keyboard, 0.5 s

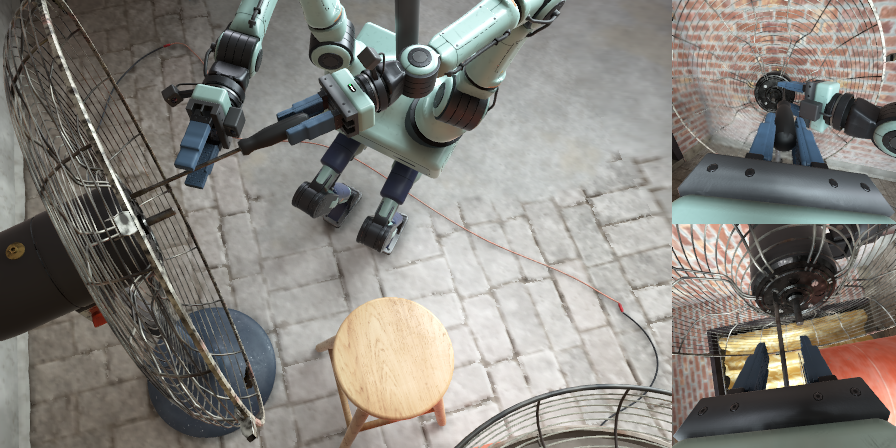R -209 710 410, -24 1 -97, 2 100 1, 45. L -66 704 483, -89 2 -46, -45 14 88, 26. Camera 1775, 0 91 42, 100 -1 0

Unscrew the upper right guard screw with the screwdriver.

R> a23 s12 e3 L> d1 s2 i53 q1 j27 x26
